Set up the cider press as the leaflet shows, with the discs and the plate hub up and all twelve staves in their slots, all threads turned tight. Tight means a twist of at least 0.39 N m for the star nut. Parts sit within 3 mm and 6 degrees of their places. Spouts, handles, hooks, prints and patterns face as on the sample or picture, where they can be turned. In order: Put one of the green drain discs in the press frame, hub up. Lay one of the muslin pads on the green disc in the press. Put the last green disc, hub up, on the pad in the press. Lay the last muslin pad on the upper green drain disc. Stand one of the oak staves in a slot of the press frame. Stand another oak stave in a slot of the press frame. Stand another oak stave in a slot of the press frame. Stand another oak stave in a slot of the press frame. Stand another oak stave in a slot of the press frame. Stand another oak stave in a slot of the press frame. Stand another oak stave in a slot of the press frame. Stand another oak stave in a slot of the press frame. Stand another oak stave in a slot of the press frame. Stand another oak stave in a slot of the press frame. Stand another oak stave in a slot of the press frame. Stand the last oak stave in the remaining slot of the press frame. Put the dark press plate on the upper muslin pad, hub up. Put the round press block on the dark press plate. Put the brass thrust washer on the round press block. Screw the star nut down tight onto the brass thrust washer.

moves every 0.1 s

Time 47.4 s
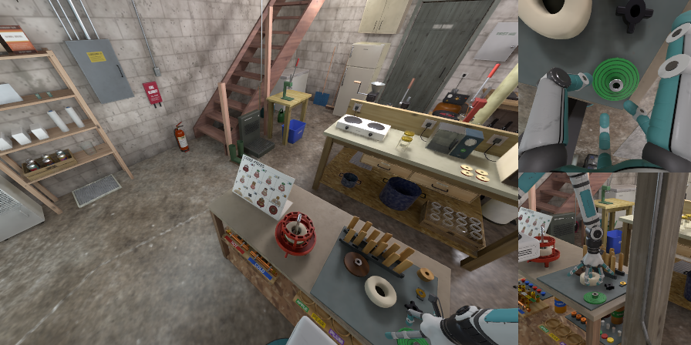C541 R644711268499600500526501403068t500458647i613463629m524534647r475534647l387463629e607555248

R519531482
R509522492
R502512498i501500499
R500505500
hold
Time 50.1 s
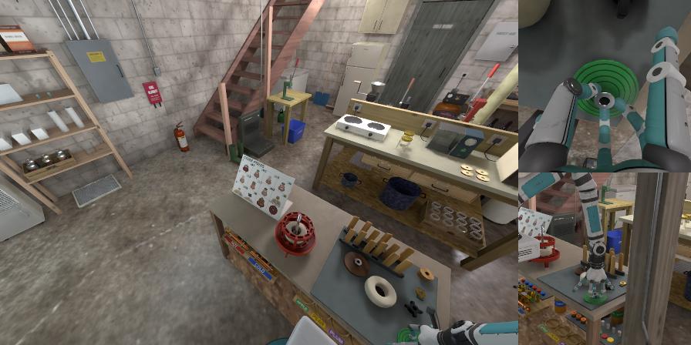C541 R649727263500600500526500403029t500478646i601468639m513518646r487518647l397467638e620568249

R494479506500498500500
R487471514500496500500
R477465525500494500500l504501502
R469464534500492500500t500507497i499500500m496495497r504495497l506502503
R464465540500490500500m496494497r504494497l506502503
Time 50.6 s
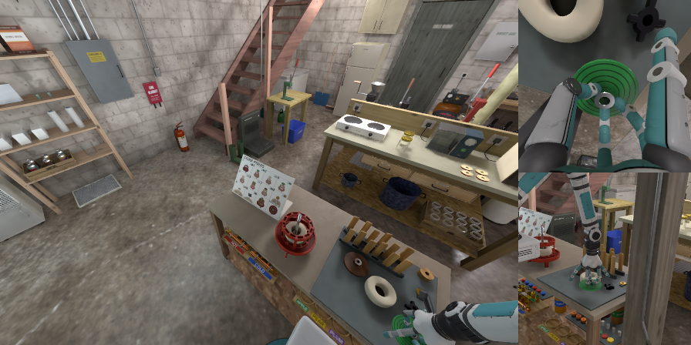C541 R640712274500600500534500406029t500478646i600468640m513518647r487518647l404469642e606556252

R462468542500489500500t500508496i499500501m495494496l506502503
R461469542500489501500i495501503l505501502
R461470543500489501500
R462471544501489501500i497501501m496494497r505494497
R461472544501489501500i498501501
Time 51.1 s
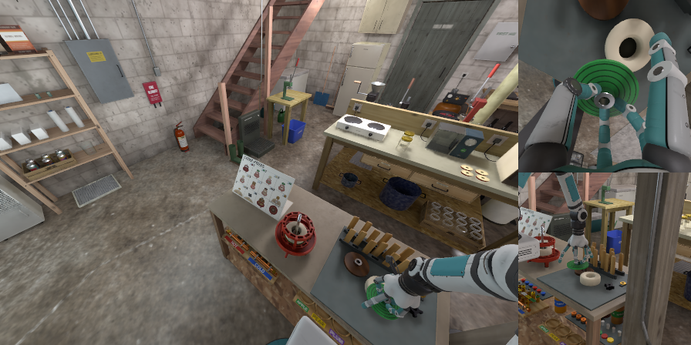C541 R620696297501600500553500415028t500478646i595469643m513518646r487518647l411471645e586546257

R461473544500489501500i498501501
R461474544500489501500i496501502
R461474544501488501500
R461474545501488500500
R461474545500489500500i498501501
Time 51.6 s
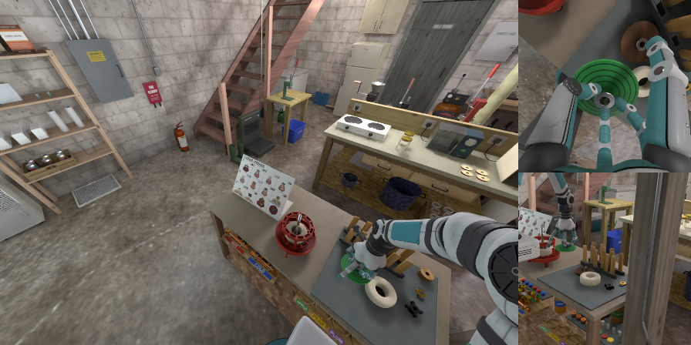C541 R599682322501600500570499428028t500478646i592470644m513518646r487518647l411471645e572543259

R461475544500489501500
R461475544501488501500
R460476544501488501500
R460476545501489501500
R460477545500489501500
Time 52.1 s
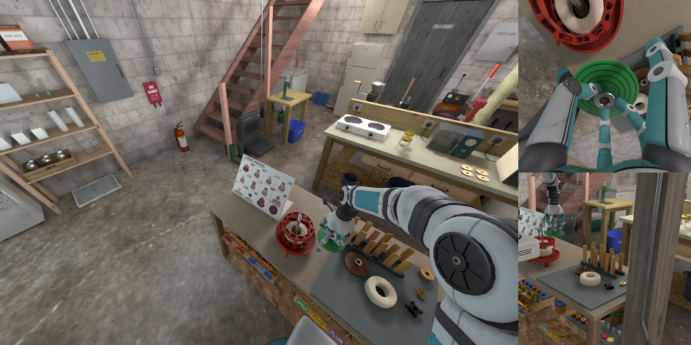C541 R577669347500600500583500445028t500478646i590471645m513518646r487518647l411471645e563545266

R460479545500488500500
R460482544501488500500
R462486542501489501500
R466491537501491501500
R476501527501493500500
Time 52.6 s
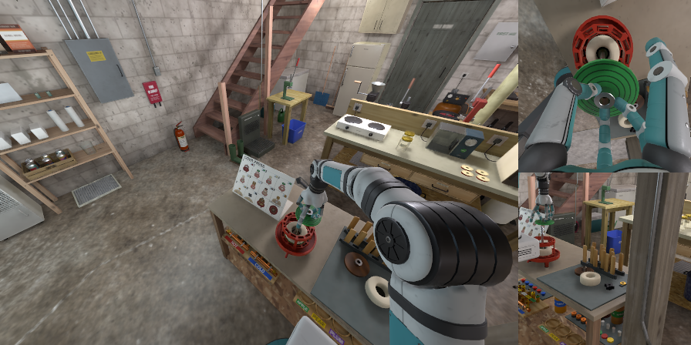C541 R557661370500600500593500463028t500478646i590471645m513518646r487518647l411471645e556554278

R485508516501496500500
R493510506500498501500
R498508500
R501504498
R501500498501500500500t500507497i499500500m495495497r504493496
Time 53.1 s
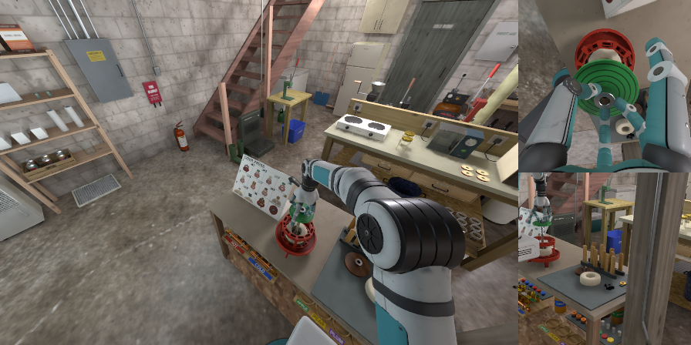C541 R553665375500600500594500467028t500478646i590471645m513518646r487518647l411471645e554558283

hold
hold
hold
R500503499
R500507499
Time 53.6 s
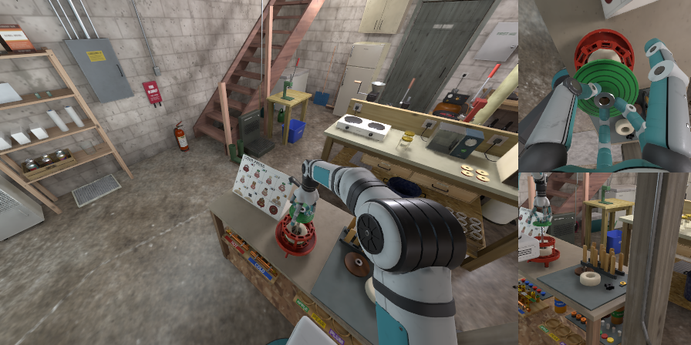C541 R553666375500600500594500467028t500478646i589471645m513518646r487517646l411471645e554558283

R500509499
R500510498
R500513498
R500518498
R500524498
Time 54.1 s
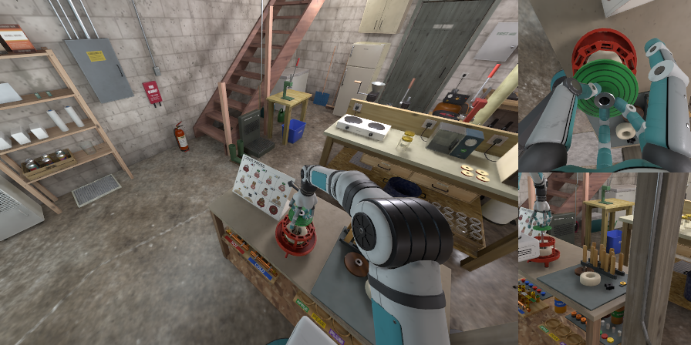C541 R553674375500600500594500467028t500478646i589471645m513518646r487517646l411471645e554561286

R500528499
R500530499
R500529499
R500528498
R500527498
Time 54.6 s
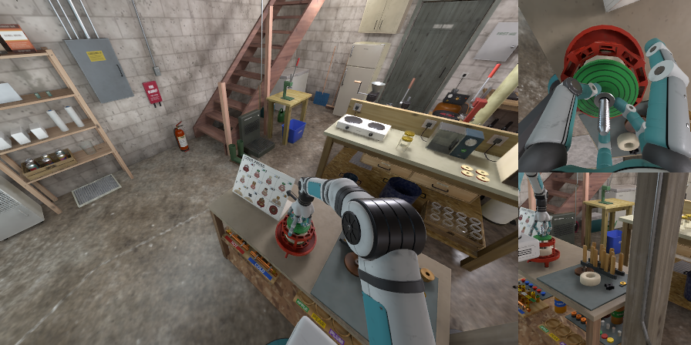C541 R553690375500600500594500467028t500478646i589471645m513518646r487517646l411471645e554568291

R500521499
R500513498
R500505498
R500501498
hold
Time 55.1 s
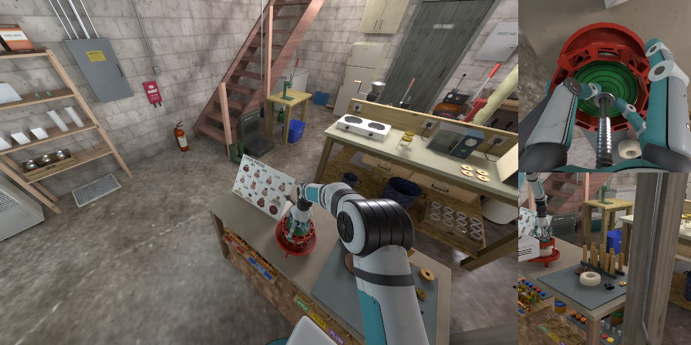C541 R552697375500600500594500467028t500478646i589471645m513518646r487517646l411471645e554572294

hold
Rt500504498m498497498r503497498
Rt500499500m500499500r500499500
Rm500501500r500501500
R500497499m500501500r499501500
R500494499t500499500m500501500
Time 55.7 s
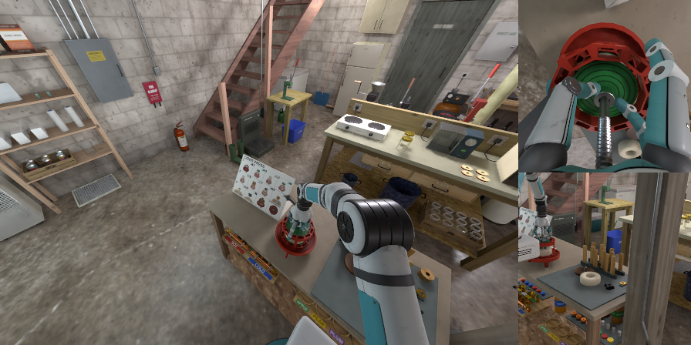C541 R552697375500600500594500467031t500476646i589471645m514519647r486519647l411471645e554572294

R500489499i502500499m501501500r499501500l498500499
R500483498t500495500i504499498m503504500r497504500l496499498
R501477498t500492500i512496493m505507500r495507500l488496494
R501463498t500489500i513496492m507509500r494510500l483494490
R502450497t500488500i513496492m508510500r493510500l485495490
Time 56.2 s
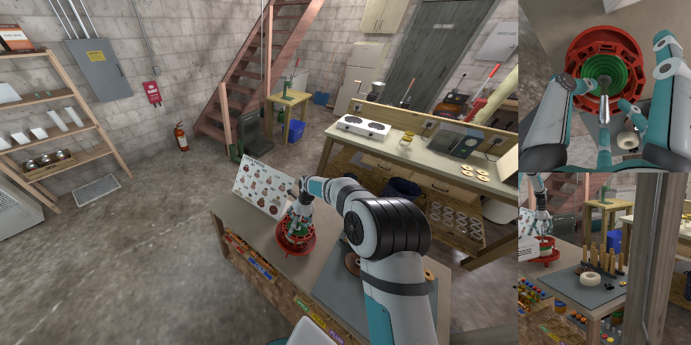C541 R553683375500600501594500467049t500466646i600468639m519526646r481526647l398466638e554566290

R503443496t500488500i511496492m508510500r493511500l489497491
R506446494t500488500i509497493m508510500r493510500l493498494
R509458492t500488500i507498494m507510500r493510500l495499495
R512472490499501500500t500489500m507510500r493510500l497499497
R517489486t500489500i503499498m507510500r493510500l498499498
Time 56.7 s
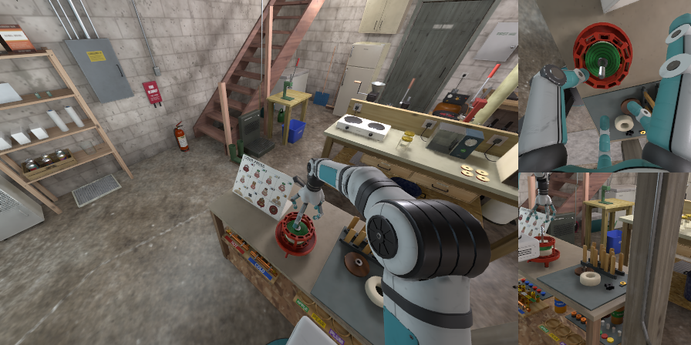C541 R557661372500600500594500467085t500448647i612464630m530541647r471541647l389464630e556555280

R523502482t500489500m507510500r493510500
R532511474500501500500t500488500m507510500r493510500
R540515468500502500500t500488500m507510500r492510500
R545518464t500488500m507510500r492510500
R547519463500501499500t500489500i502499498m507510500r493510500
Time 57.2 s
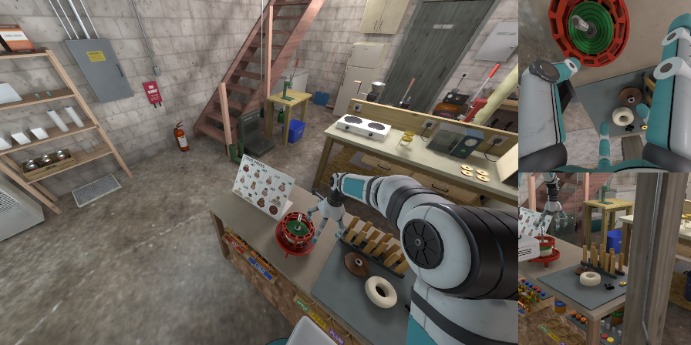C541 R577669356499600500594501465121t500430647i611464631m540555647r460555647l387463629e563550273

R547519463500502499500t500489500m507510500r493510500
R547518463500502500500t500490500m507509500r494509500
R547518463500502500500i500500499
R547519463t500497500
R547520463500501499500
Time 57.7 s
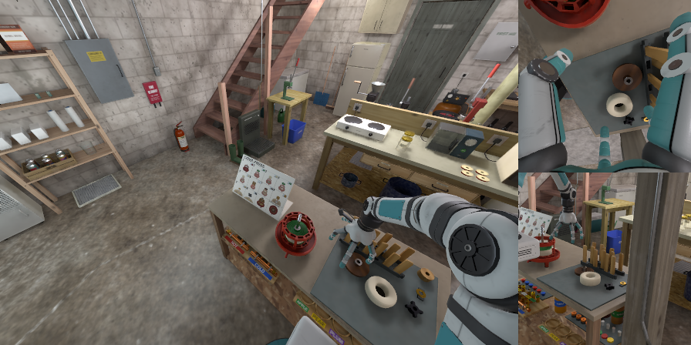C541 R603680337499600500592501462145t500419647i612464629m548565647r453565647l387463629e573548268

R546521463500502499500
R545523464i500500501
R545526465499502500500
R544529466i500500501
R542532468500501499500
